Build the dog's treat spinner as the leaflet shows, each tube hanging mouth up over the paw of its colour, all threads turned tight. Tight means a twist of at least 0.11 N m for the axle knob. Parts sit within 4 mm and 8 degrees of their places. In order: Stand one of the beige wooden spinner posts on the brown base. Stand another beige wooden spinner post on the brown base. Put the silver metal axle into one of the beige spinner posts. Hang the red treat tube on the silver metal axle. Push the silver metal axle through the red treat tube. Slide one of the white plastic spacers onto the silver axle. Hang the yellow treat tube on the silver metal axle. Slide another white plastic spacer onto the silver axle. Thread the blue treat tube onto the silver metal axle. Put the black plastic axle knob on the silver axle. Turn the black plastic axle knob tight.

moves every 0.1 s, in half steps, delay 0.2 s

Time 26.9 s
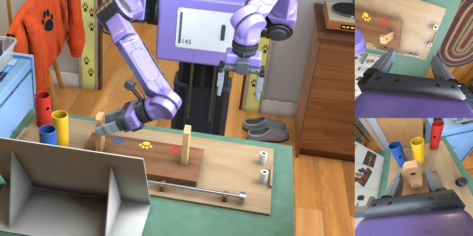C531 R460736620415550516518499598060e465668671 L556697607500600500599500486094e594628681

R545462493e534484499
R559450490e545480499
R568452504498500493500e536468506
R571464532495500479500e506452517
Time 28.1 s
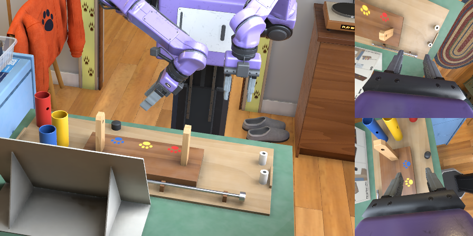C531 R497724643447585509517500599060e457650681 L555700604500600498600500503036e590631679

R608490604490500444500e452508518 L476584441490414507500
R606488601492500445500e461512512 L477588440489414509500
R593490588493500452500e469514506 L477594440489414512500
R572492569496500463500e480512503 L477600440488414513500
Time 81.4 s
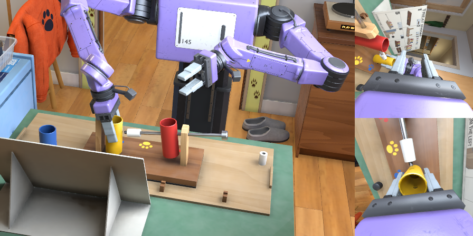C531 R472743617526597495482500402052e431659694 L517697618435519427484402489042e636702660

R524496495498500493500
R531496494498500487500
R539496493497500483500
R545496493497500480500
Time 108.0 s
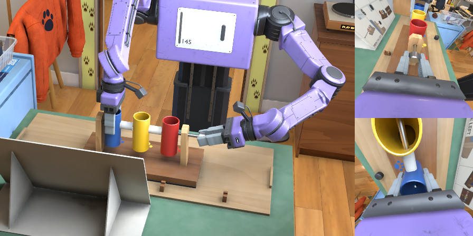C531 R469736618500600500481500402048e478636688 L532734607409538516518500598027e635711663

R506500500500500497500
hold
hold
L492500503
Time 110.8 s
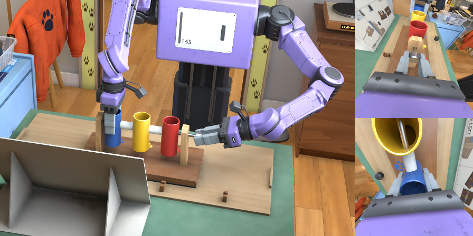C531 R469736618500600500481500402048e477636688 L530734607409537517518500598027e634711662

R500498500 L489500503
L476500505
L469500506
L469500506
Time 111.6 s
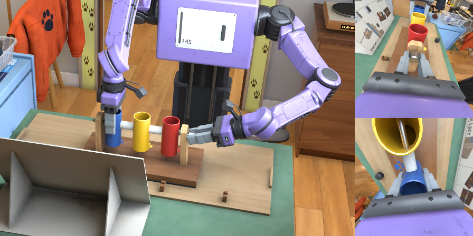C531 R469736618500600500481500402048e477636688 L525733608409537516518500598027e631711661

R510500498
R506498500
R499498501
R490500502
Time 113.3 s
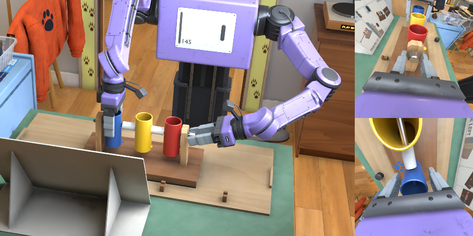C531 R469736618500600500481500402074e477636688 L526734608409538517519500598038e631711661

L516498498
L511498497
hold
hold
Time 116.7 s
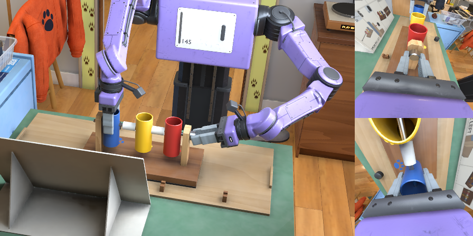C531 R468736618501600500481500402048e477636688 L528733607409538517519500598027e633711662

R507500498500500500526
R503500500
hold
hold
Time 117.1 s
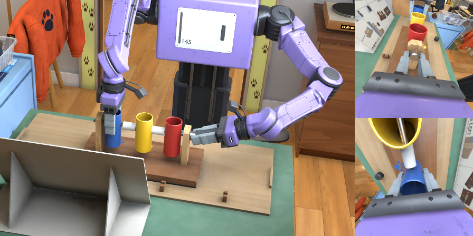C531 R469736618500600500481500402073e477636688 L528733607409538517519500598027e633711662

hold
hold
R527500495
R556500490
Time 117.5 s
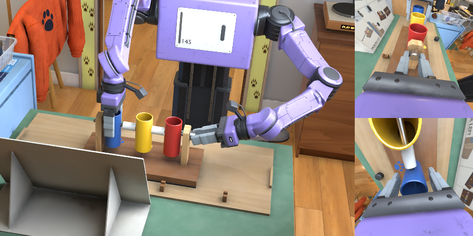C531 R469736618500600500481500402074e477636688 L528733607409538517519500598027e633711662

R586500485
R600498482
R596498484
R579500487e530512492
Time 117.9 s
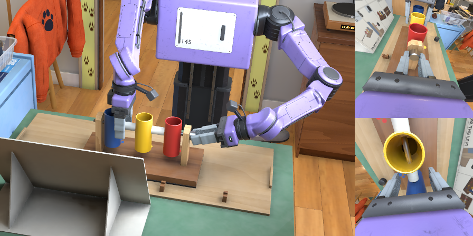C531 R482736615500600500481500402074e484637687 L528733607409538517519500598027e633711662

R548500493e513506495
Re500502497
R504500498
R500500500
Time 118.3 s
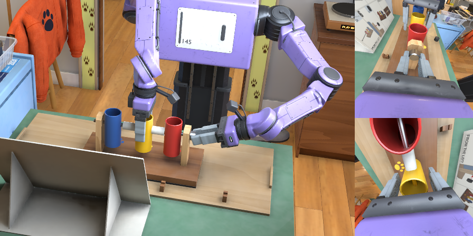C531 R492736614500600500481500402074e488639686 L528733607409538517519500598027e633711662

hold
R500500500500500500471
hold
hold
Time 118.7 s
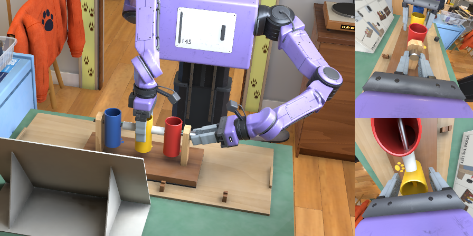C531 R492736614500600500481500402063e488639686 L528733607409538517519500598027e633711662

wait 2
R496500502500500500496
R494498503
hold
R497500500500500500526
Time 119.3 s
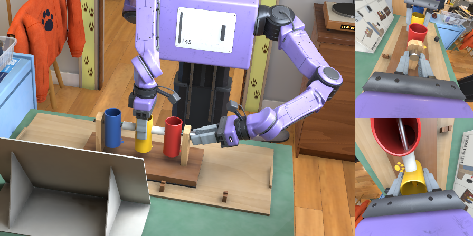C531 R492736614500600500481500402048e488639686 L528733607409538517519500598027e633711662

hold
R500500500
hold
hold
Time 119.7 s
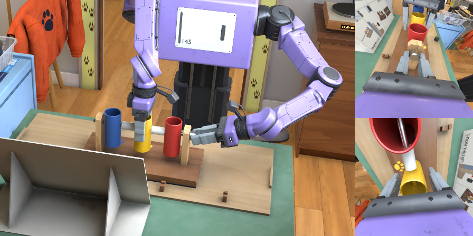C531 R491736614500600500481500402074e487639686 L528733607409538517519500598027e633711662

hold
R499474501
R497446500
R497416500
R494404506500502500500
R482412533500512500500
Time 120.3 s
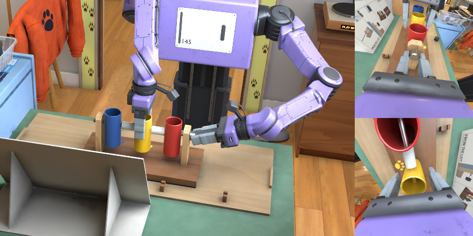C531 R491731614500600500481500402074e487636689 L528733607409538517519500598027e633711662

R466434567501522501500
R451468603501534501500
R441500626500540500478
R436532633500542500500
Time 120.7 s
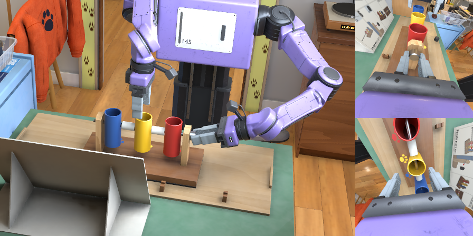C531 R487717621500600499473499404074e487626700 L528733607409538517519500598027e633711662

R436558630503540500500
R443582617503538500500e491484538
R450602604503534500500
R459618586501526501500
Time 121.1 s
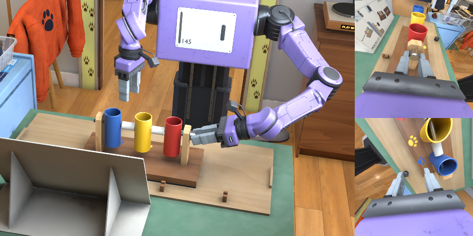C531 R476723643500600499450499413052e486620713 L528733607409538517518500598027e633711662

R466622567501520501500
R478606546501514501500
R488580527
R495546514
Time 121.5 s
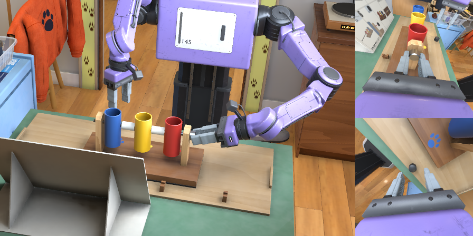C531 R469743658500600500437500422052e483623706 L528733607409538517518500598027e633711662

R497520506
hold
hold
hold
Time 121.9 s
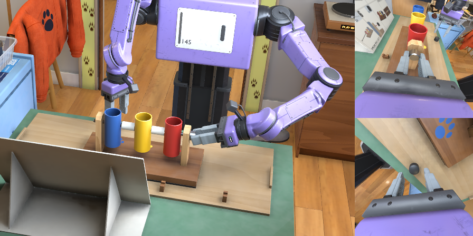C531 R468751660500600500436500424052e482625702 L528733607409538517519500598027e633711662

R501522499
R501544499499502499500
R500560500
R499556499
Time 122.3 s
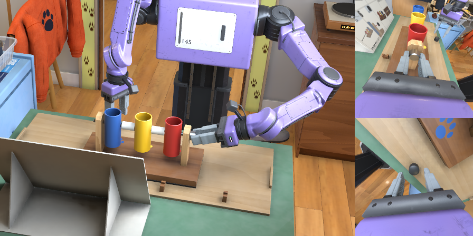C531 R469754660500600500435500424052e481627700 L528733607409538517518500598027e633711662

R500538500
R500518500
hold
hold
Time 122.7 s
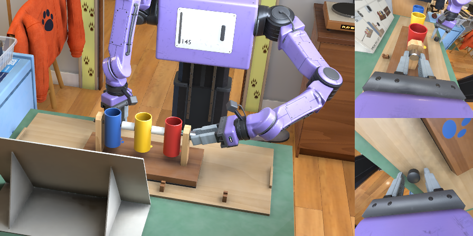C531 R468762660500600500435500424052e479631694 L528733607409538517519500598027e633711662

hold
R500500500500500500469
hold
hold
hold
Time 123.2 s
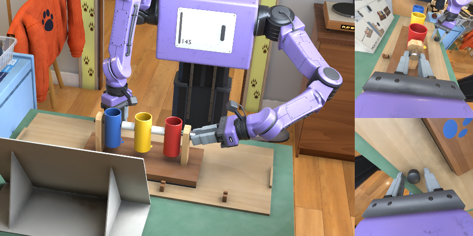C531 R468762660500600500435500424032e479631694 L528733607409538517519500598027e633711662

R500490500
R500472500
R500456500
R500452503
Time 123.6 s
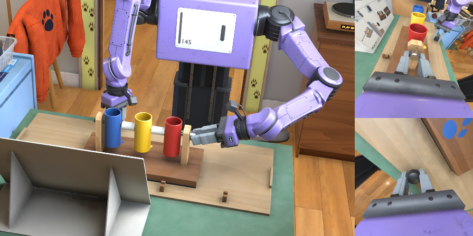C531 R468761660500600500435500424031e479630695 L528733607409538517519500598027e633711662

R500462503
R499478501
hold
hold
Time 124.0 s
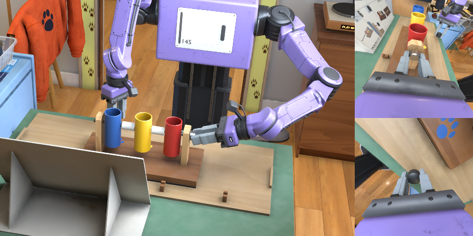C531 R468754660500600500435500424031e481626700 L528733607409538517518500598027e633711662

hold
hold
R495490487497500486500
R490480473494500469500
R478470454490500446500e322514529
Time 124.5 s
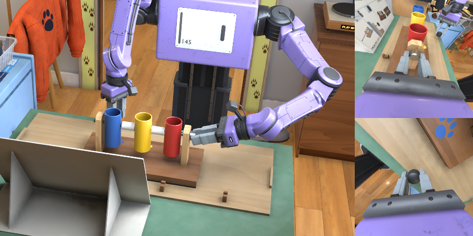C531 R468753660501600500435500424031e479626701 L528733607409538517519500598027e633711662

R468466441487500430500e287542537
R459464433485500417500
R456464430485500414500
R456462430484500413500
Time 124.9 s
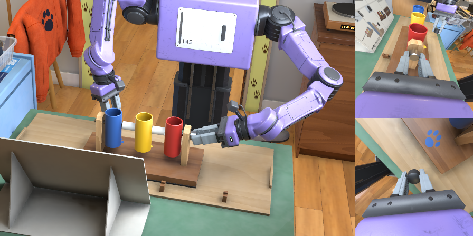C531 R465748651533594494438517423031e446632706 L528733607409537517519500598027e633711662

R456460427483500414500
R453458427483502414500
R447456428483502414500
R443456429484502415500
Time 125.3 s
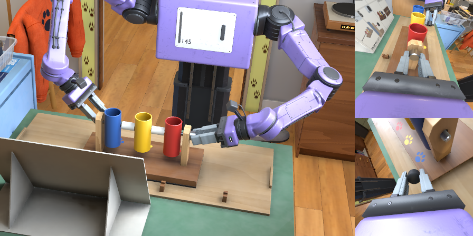C531 R457741639576564487454539420031e422655709 L528733607409537517519500598027e633711662

R443458432484502418500
R455466446487502432500
R469476460489502448500
R485486478494500469500
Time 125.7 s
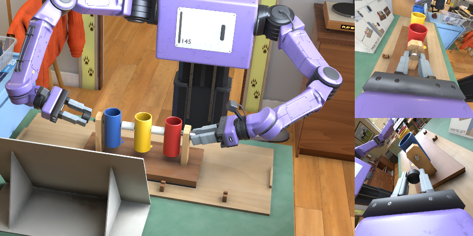C531 R447734626597518483476550417031e418680701 L528733607409537517519500598027e633711662

hold
R504496496500500494500
hold
hold
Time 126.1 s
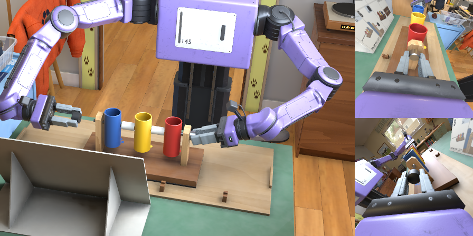C531 R443732623598500482484550415031e420688698 L528733607409537517519500598027e633711662

hold
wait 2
R503498500
hold
hold
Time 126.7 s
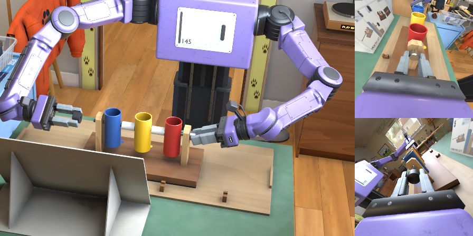C531 R444732623598500482485550415031e420688698 L528733607409537517519500598027e633711662

hold
R516502498
R532504495
R544504492
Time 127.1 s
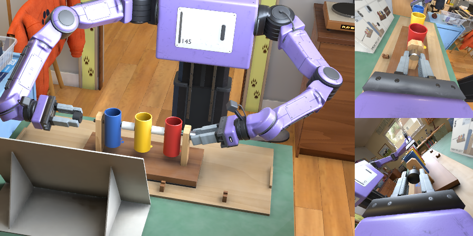C531 R445731622598500482485550415031e420688698 L528733607409537517519500598027e633711662

R544502492
R530498495
hold
hold
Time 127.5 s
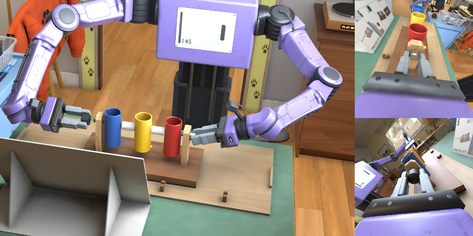C531 R452732621598500482485550415031e421686697 L528733607409538517519500598027e633711662

hold
R500500500
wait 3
R499500501
hold
hold
R506500500
R510498498
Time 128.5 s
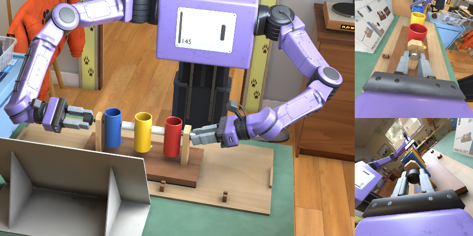C531 R452732621598500482485550415031e421686697 L528733607409538517519500598027e633711662

R513498498
R513498498
R513500498
R510500498
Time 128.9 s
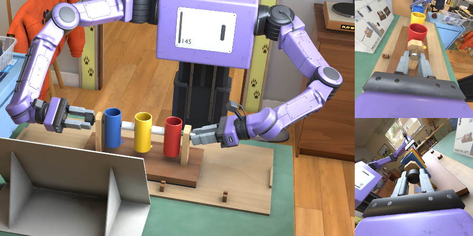C531 R454732621598500482485550415031e421685697 L528733607409538517519500598027e633711662

hold
R503500500
hold
hold
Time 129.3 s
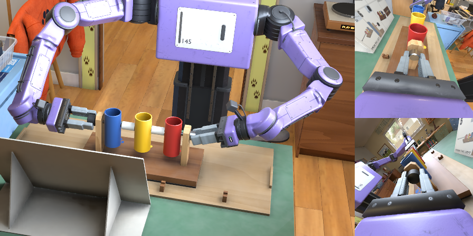C531 R455732620598500482485550415031e421685697 L528733607409538517519500598027e633711662

R501500501544500492500
R501500501589500485500
R501500501620500479500
R500500500620500479500
R499500501585500484500
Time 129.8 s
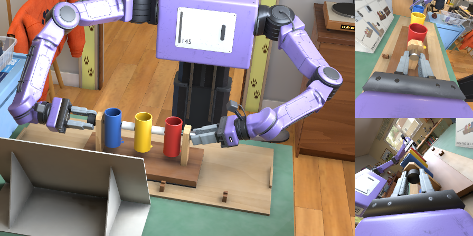C531 R455732621598500482488575435031e421684697 L528733607409537517519500598027e633711662

R497500500544500492500
hold
hold
hold
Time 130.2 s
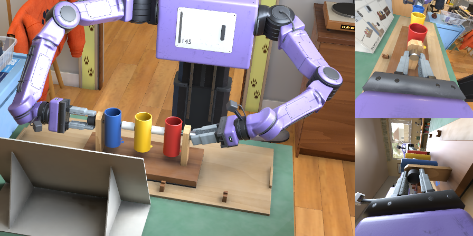C531 R455732620598500481496597477031e421684696 L528733607409538517519500598027e633711662

R499500501500500500511
hold
hold
hold
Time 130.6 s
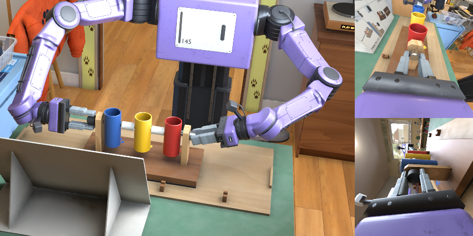C531 R455732621598500481496597477042e421684696 L528733607409538517519500598027e633711662

R500498500493500502500
R500498500453500508500
R500498500413500516500
R501500501383500521500
R500500500372500524500
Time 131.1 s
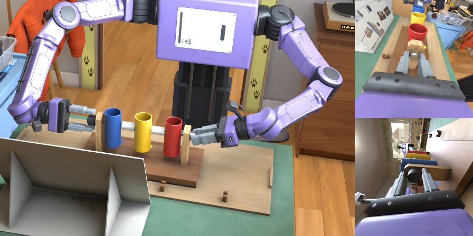C531 R455732621598500482493592462042e421684697 L528733607409538517519500598027e633711662

R501500501369500524500e499502501
R500500500368500523500
R501500501368500523500
R500500500368500523500
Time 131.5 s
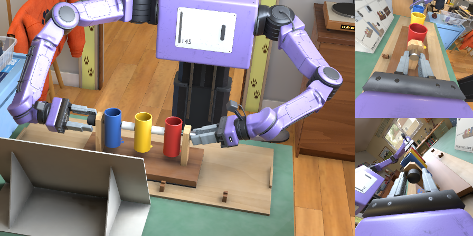C531 R455732621598500482483538409042e421685697 L528733607409538517519500598027e633711662

R500498500369502524500
R500498500369502524500
R501500501369502524500
R501500501369500524500
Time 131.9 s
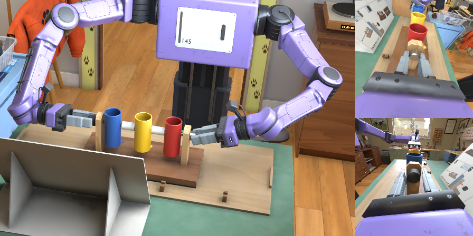C531 R455732620598499482483458411042e420686698 L528733607409538517519500598027e633711662

R500500503369500524500
R500498500369500524500
R500500500369500524500
R500500500369500524500
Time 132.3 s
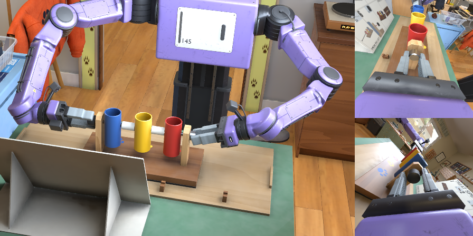C531 R455732621598500482494405469042e419688700 L528733607409538517519500598027e633711662

R500500500368502523500
R500500500368502523500
R500500500369502524500
R500500500368500526500
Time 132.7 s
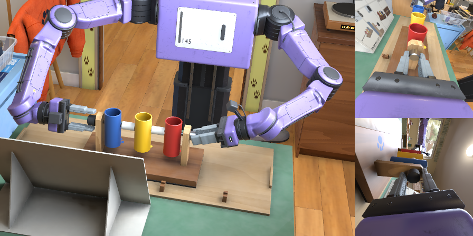C531 R455732621598499482508412547042e418690701 L528733607409538517519500598027e633711662

R501500501368500526500
R501498501369500524500
R500498500369502524500
R500500500369502524500e497504503
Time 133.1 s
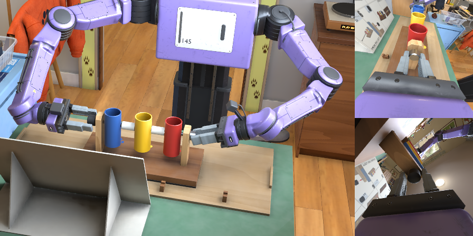C531 R455732621598500482517476596042e418691702 L528733607409538517519500598027e633711662

R500500500368502523500
R501500501369500524500
R501500501369500524500
R500500500376500523500
